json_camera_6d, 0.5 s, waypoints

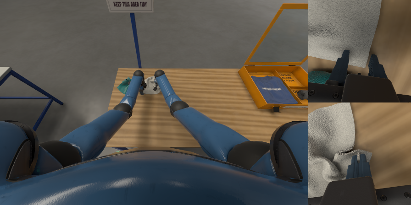R 67 -162 957, 12 16 98, 94 30 -17, 3. L -109 -103 949, 1 43 90, -12 90 -42, 40. Base. Head 0 60. Camera 788, 0 -50 -87
{"right": {"position": [0.067, -0.162, 0.957], "rotation": [0.318, -0.941, 0.112, 0.940, 0.298, -0.168], "gripper": 0.003}, "left": {"position": [-0.109, -0.103, 0.949], "rotation": [0.993, 0.104, -0.063, -0.121, 0.899, -0.421], "gripper": 0.040}, "base": [0.000, 0.000, 0.000], "head": [0.001, 1.048]}

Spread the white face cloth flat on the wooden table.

{"right": {"position": [0.067, -0.162, 0.957], "rotation": [0.319, -0.941, 0.111, 0.939, 0.299, -0.168], "gripper": 0.003}, "left": {"position": [-0.109, -0.101, 0.955], "rotation": [0.993, 0.104, -0.063, -0.121, 0.899, -0.421], "gripper": 0.040}, "base": [0.000, 0.000, 0.000], "head": [0.003, 1.046]}
